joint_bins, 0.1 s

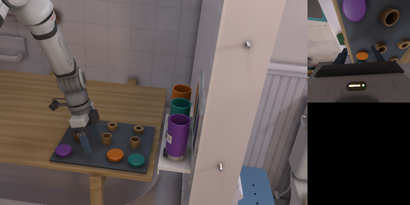R joints 3 47 105 -31 28 103, 594 -86 68, 4 -24 -97, 98 20 0, 72. Torso joints 582. Base. Camera -177 -507 735, 83 24 -50, 32 -95 7

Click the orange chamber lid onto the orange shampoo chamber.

132 129 124 130 129 122 167 128 128 128 128
